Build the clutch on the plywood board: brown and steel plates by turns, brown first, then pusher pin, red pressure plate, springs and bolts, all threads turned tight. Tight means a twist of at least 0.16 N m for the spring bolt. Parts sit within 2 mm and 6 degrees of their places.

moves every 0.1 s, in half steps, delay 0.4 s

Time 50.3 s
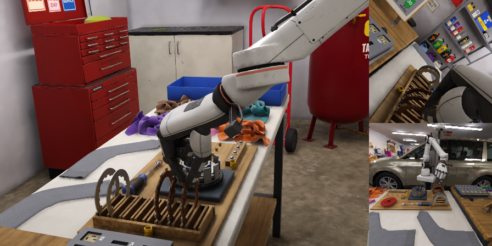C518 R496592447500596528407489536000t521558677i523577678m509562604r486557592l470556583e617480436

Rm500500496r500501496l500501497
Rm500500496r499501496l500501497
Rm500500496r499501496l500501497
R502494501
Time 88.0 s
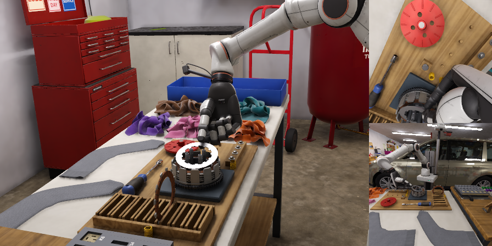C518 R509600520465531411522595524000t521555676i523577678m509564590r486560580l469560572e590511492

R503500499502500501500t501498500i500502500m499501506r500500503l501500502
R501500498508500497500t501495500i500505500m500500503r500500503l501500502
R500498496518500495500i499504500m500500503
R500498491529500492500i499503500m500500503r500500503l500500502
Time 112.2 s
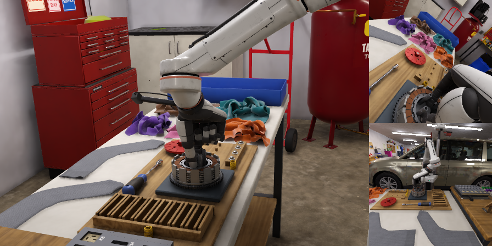C518 R502606500503600504532495595004t522549676i522585678m510564589r486561579l469559572e585494448

Rt501498500i500502500
hold
hold
hold
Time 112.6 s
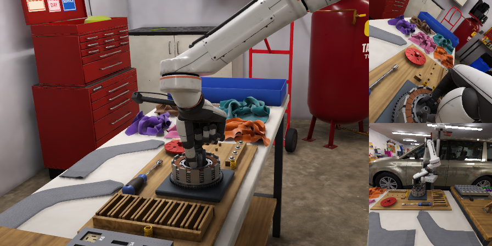C518 R502606500503600504532495595006t522548676i522586678m510564589r486561579l469559572e585494448

R503496499
R503488499
R502478501t500499500
R502462501
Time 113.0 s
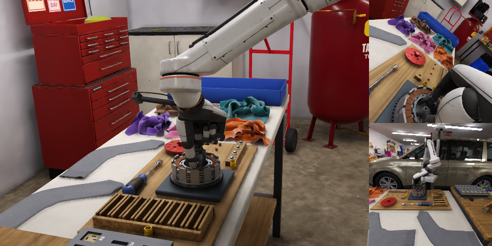C518 R502606500503600505532495595008t523546676i522588678m510564589r486561579l469559572e585494448

R504450500t499499500m500498504r500500504l501498503
R504454500t499499500i499501500m500497506r501498505l501496505
R503466499t499499500m499499510r501497510l500498507
R502484501r500498507l501499504
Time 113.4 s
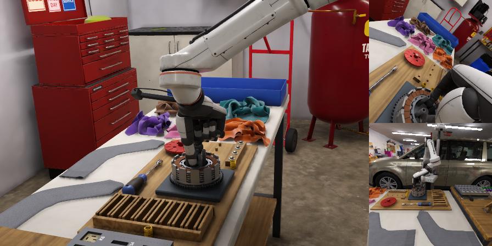C518 R502602500502600505532495595009t523546676i522588678m510564589r486561579l469559572e587493448

Rm500500505r499500505l501500502
Rt500499500m500500503r499500503l501500502
Rm500500503r500500503l500500502
R504498502t499502500i500498500m499501505r500499503l500500504
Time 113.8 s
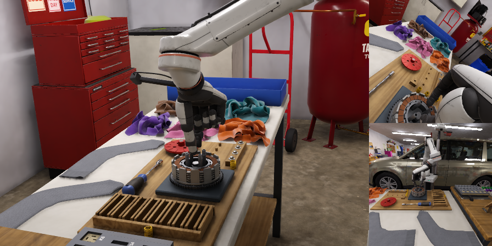C518 R502594500502600505532495595010t522545676i522589678m509561599r487558589l469556579e589491447

R500496513t500503499i501497499m500501503
R498496532t501512497i503488496m499501499r500500498l501500500
R494498559t501500500i500499500m499500501r500500501l501500501
R488500583499502502500t501508498i501492498m499500499r500500498l501500499
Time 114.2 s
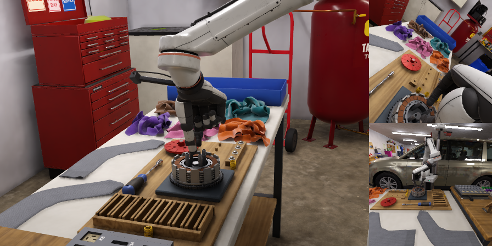C518 R502595500503600505532495595010t522544676i522589678m509561603r486558593l469556582e589491447

R484498606496502503500t501516495i502485495m500500496r500500496l500501497
R484496615t499496502i499504502m500500501r500500501l500500501
R483496618t499497502i499504502m500500502r500500501l500500501
R483498618501502503500t499490503i498510503m500500503r500500503l500500502
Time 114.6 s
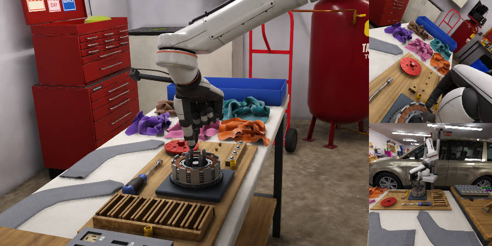C518 R500594513503600504532495595001t522550675i523583677m508562604r486557593l470556584e586494452

R483504618m500500501l500500501
R482514616500502504500
R484532601
R488546583
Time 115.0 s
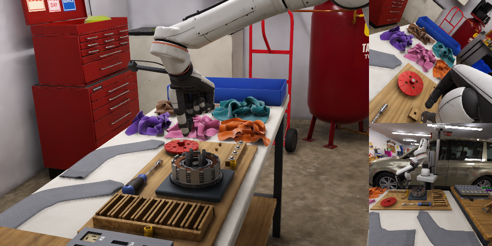C518 R497594535503600502533498594000t522552676i523581677m508562604r486557593l470556583e581499460

R493554552
R496552527
R499538511
R501522503i500501500
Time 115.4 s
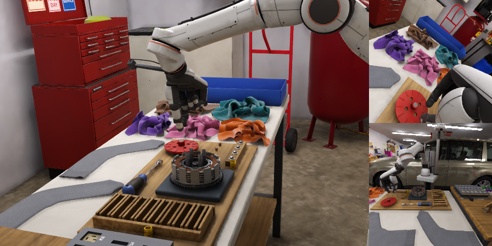C518 R493601560502600500534499594005t521547676i523585678m508562605r486557594l469556584e573515476

R501510498
hold
hold
hold
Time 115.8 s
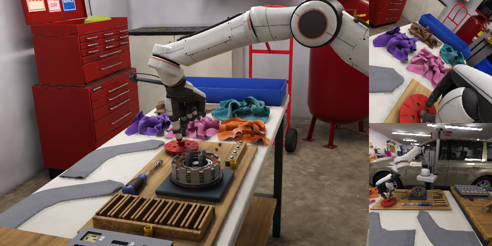C518 R492610564501600501534499594006t521547676i523585678m508562605r486557594l469556584e571519478

R503502499t500496500i500504500
R503506499
R503514499
R503518499
R503516499
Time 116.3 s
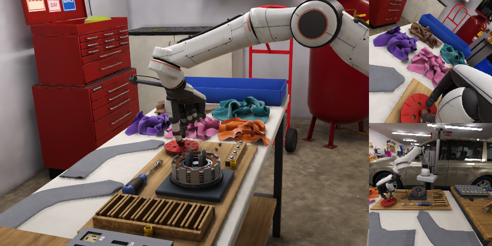C518 R492611564501600501534498594006t521547676i523586678m508562605r486557594l469556584e571519478

R502508501499500502500
R502502501
hold
hold
